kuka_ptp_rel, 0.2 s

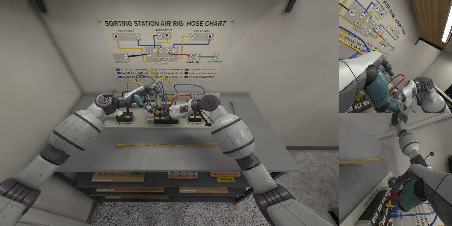R joints 32 22 -23 104 75 -67 -91, 658 -2 114, 58 40 -71, -36 91 22, 0, tips 20 49 152, 34 74 155, 8 59 152. L joints 37 40 -32 98 122 -45 2, 635 55 232, -33 -92 -22, -91 37 -20, 35, tips 23 -20 140, 23 -96 142, 9 -54 93. Torso joints 563. Base. Head 0 45. Camera 118 0 665, 71 0 -71, 0 -100 0

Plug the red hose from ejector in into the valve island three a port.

R: PTP_REL {A1 -0.66, A2 -0.65, A3 0.22, A4 1.81, A5 -5.98, A6 1.82, A7 8.79}
L: PTP_REL {A1 1.87, A2 5.01, A3 -3.43, A4 4.09, A5 -6.53, A6 3.83, A7 5.66}
L: GRIP(34.7)
